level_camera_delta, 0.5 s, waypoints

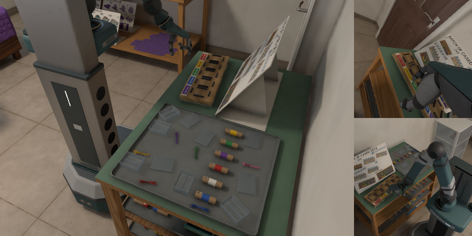R 17 603 1085, 1 100 -9, 100 0 4, 38, tips 15 10 125, 16 83 126, 6 44 74. Base. Camera 694, 0 68 73, 100 0 0

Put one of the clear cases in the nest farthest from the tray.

R501500501500500500501t500500500i500500500m500500500 B345499503
